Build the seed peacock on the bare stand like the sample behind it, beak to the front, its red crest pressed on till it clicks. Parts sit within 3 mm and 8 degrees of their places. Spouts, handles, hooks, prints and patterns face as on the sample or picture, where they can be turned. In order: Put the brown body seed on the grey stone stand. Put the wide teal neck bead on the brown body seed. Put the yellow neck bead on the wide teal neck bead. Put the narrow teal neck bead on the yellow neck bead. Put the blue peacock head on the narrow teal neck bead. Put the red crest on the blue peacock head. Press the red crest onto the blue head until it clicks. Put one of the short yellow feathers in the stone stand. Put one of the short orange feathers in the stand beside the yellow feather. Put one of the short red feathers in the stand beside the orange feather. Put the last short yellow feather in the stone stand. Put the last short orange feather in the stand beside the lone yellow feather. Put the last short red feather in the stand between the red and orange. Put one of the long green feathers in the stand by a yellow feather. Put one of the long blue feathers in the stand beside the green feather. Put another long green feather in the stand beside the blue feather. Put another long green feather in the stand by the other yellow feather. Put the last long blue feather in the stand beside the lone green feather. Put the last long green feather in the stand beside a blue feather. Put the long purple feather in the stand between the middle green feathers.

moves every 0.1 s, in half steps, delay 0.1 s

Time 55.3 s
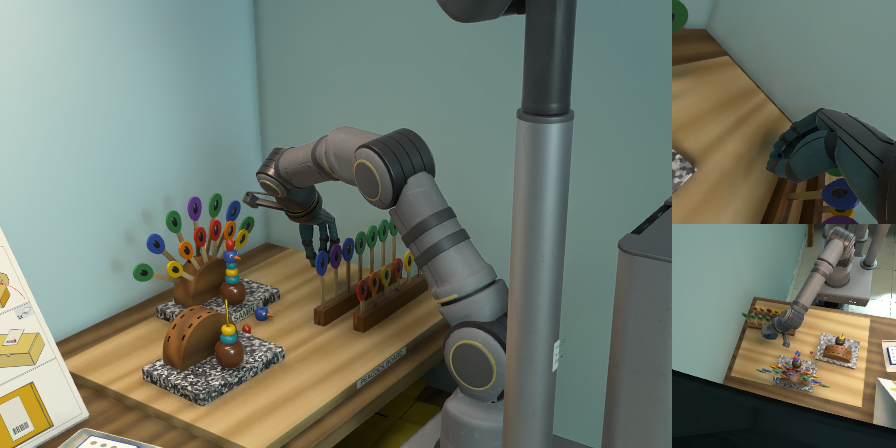C520 R485653622500600501558500581011t513528604i517552605m503550605e516586537

R451452404
R451450404
R453450404
R453450404
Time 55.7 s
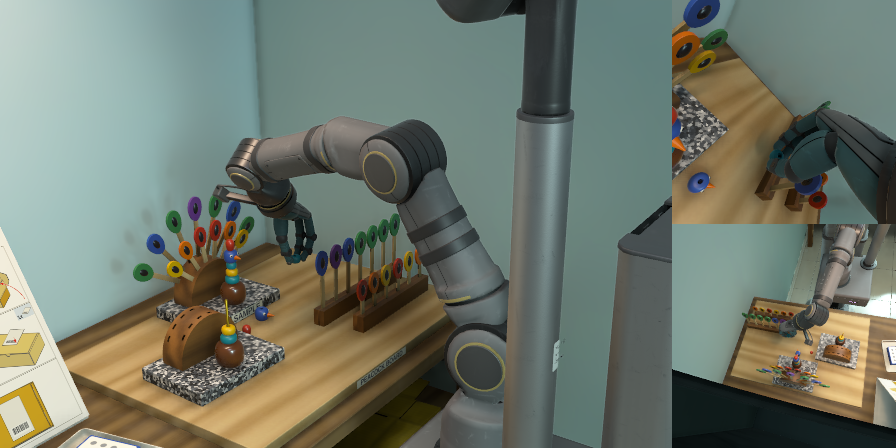C520 R476644604500600501558500581011t513528604i517552605m503550605e519582528

R454452402
R454456402
R454462400
R454468398
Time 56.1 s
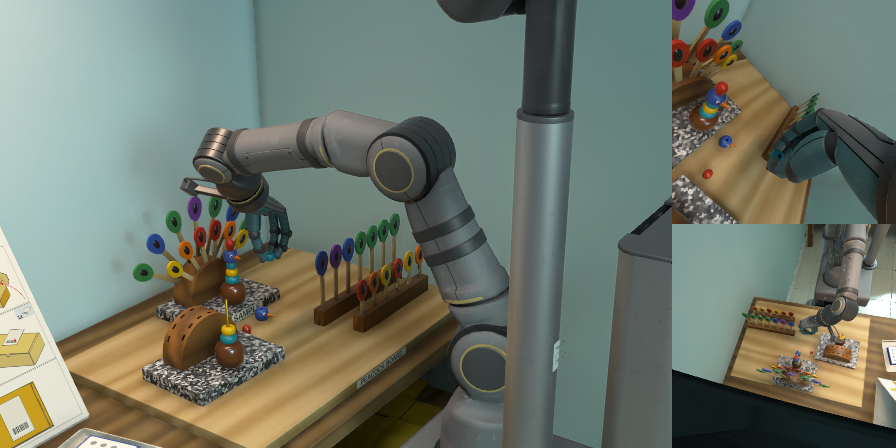C520 R466635583500600500558500581011t513528604i517552605m503550605e521580522

R455480394
R458492397
R463506406
R469514419
